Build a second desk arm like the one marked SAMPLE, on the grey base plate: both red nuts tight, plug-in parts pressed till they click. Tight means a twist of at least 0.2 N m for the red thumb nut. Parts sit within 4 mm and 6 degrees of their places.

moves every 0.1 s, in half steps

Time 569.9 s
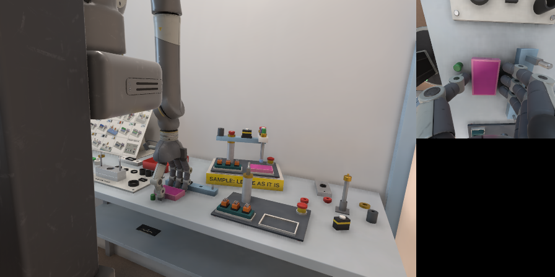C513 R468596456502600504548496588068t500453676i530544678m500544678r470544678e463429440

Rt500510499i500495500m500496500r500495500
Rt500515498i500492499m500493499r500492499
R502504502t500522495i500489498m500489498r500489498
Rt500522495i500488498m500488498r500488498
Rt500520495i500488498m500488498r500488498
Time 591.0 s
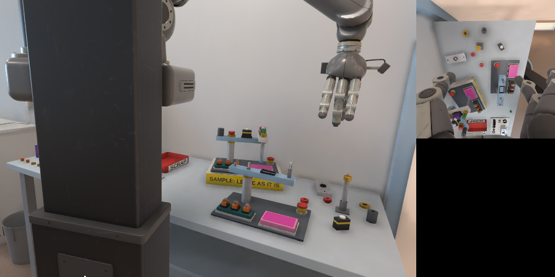C513 R594525438500600498455498411128t500422676i530624657m500573678r470625657e509410458

R496442501500426502500t500506500m500488500
R498452498500428500500t500507500m500488500
R495464497500428500500t500507500m500488500
R496476499500428500500t500508500m500488500
R496488499500428500500t500508499m500488500
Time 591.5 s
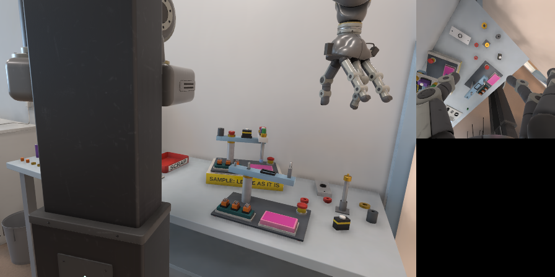C513 R593514438501600499526498403100t500432676i530624657m500555678r470625657e505399446

R498496498500426500500t500509499m500488498
R500504500500426500500t500509500m500488493
R500512500500428500500t500509500m500488487
R502522502500428500500t500510500m500487484
R504528501500428500500t500510500m500491489
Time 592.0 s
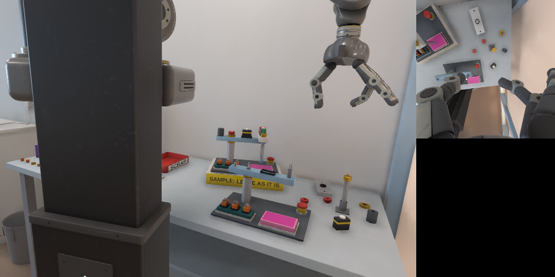C513 R593518438502600499583498445067t500444676i530624657m500535663r470625657e507396438

R506534501500428500500t500510498m500497494
R511540502500426500500t500512491m500498499
R515544503500426500500t500512487
R519548503500428498500t500512484m500499500
R523552504502428498500t500509493i500500501m500497499
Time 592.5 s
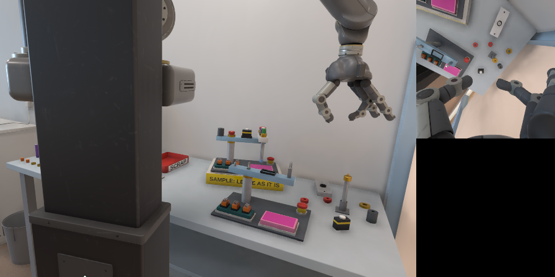C513 R597530439502600500599498514045t500463662i530625657m500532660r470625657e516400433

R525554506502428500500t500504501i500497503m500491496r500495504
R528556507500428500500t500497502i500500501m500501500r500499500
R530558509500426498500t500500497m500503501r500501499
R534558508502426498500t500501495m500505502
R538560508502430498500t500501499i500499501m500497499r500501500
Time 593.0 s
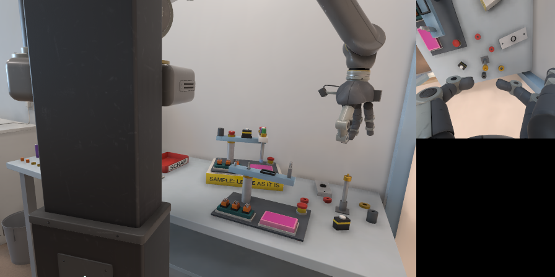C513 R605545441501600502570498572043t500465659i530624657m500531660r470625657e530411428

R546568510502438498500t500504500i500494505m500489496r500494505
R553576515500448498500t500499500i500500499m500499500r500499501
R564586517500470498500t500505497i500498502m500498499r500497502
R570594518t500500499i500504497m500507503r500504497
R570598518
